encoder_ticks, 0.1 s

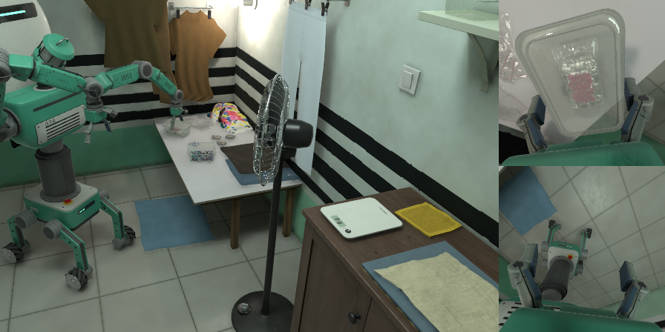R joints 152 12 48 108 -32 -63 58, 392 -82 439, 0 0 -100, 0 -100 0, 116. L joints 134 77 -37 54 -8 -44 -72, 150 901 63, 0 0 -100, 4 -100 0, 112. Torso joints 23. Base. Camera 1577 -1317 1232, -32 81 -49, 92 39 5
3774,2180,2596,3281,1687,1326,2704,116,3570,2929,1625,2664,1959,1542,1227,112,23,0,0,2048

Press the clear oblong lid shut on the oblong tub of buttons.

3773,2175,2598,3276,1689,1323,2705,116,3520,2956,1703,2642,1915,1539,1246,103,23,0,0,2048
